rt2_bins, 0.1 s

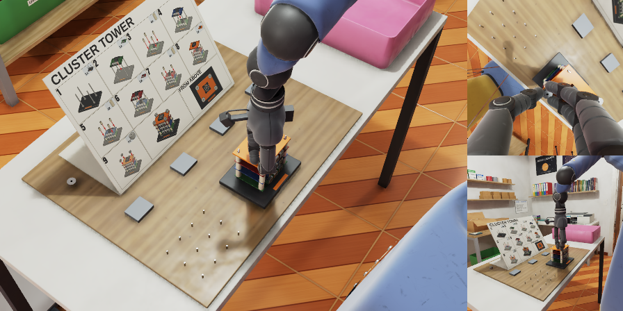R 501 -10 135, 3 -1 -100, 88 -48 3, 4, tips 0 -14 178, 15 9 178, -15 15 180. Camera -79 463 1088, 51 -35 -78, -57 -82 0

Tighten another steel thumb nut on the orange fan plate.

0 129 128 128 128 128 96 255 128 129 127 128 130 128 128 128 128
